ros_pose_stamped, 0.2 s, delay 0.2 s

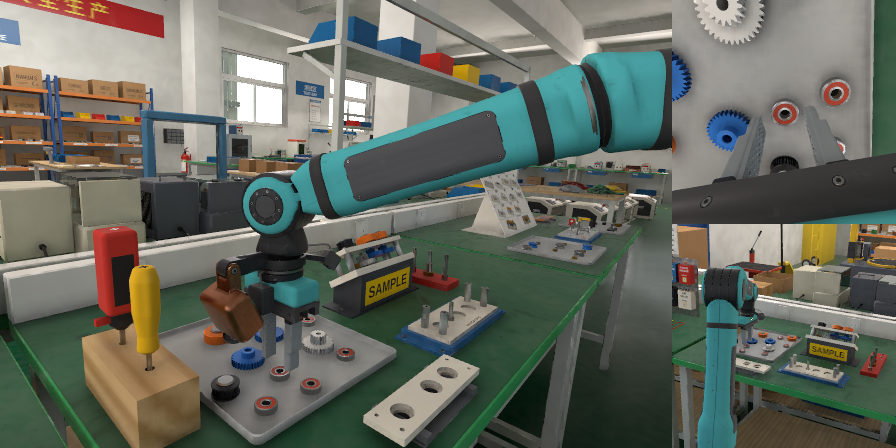R 764 40 39, -1 0 -100, -94 34 1, 40. Camera 500 513 340, 36 -91 -19, -93 -37 4
pose: {position: {x: 0.7644, y: 0.0397, z: 0.0388}, orientation: {x: 0.572, y: -0.820, z: -0.002, w: 0.002}}
gripper: {position: 0.0400}

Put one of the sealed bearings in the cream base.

pose: {position: {x: 0.7634, y: 0.0398, z: 0.0215}, orientation: {x: 0.572, y: -0.820, z: -0.001, w: 0.002}}
